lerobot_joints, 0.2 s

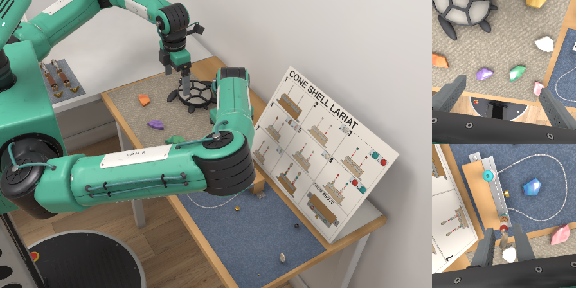R joints 111 32 -112 101 -75 76 -27, 581 -132 131, 1 -1 -100, -100 -2 -1, 28. L joints 98 35 -84 111 -81 97 -98, 516 111 197, 1 0 -100, 10 -100 0, 110. Torso joints 550. Base. Camera 147 -953 1025, 31 65 -70, 91 -42 1
{"right_j1.pos": 110.7, "right_j2.pos": 32.0, "right_j3.pos": -112.5, "right_j4.pos": 101.3, "right_j5.pos": -75.3, "right_j6.pos": 76.2, "right_j7.pos": -26.9, "right_grip.pos": 25, "left_j1.pos": 97.9, "left_j2.pos": 35.0, "left_j3.pos": -84.2, "left_j4.pos": 110.6, "left_j5.pos": -80.8, "left_j6.pos": 97.1, "left_j7.pos": -97.9, "left_grip.pos": 100, "t1.pos": 550.4, "forward.pos": 0.0, "left.pos": 0.0, "turn_left.pos": 0.0}

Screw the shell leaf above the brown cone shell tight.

{"right_j1.pos": 109.4, "right_j2.pos": 32.3, "right_j3.pos": -110.8, "right_j4.pos": 101.3, "right_j5.pos": -76.4, "right_j6.pos": 77.6, "right_j7.pos": -52.0, "right_grip.pos": 25, "left_j1.pos": 97.8, "left_j2.pos": 35.0, "left_j3.pos": -84.2, "left_j4.pos": 110.6, "left_j5.pos": -80.9, "left_j6.pos": 97.0, "left_j7.pos": -97.9, "left_grip.pos": 100, "t1.pos": 551.2, "forward.pos": 0.0, "left.pos": 0.0, "turn_left.pos": 0.0}
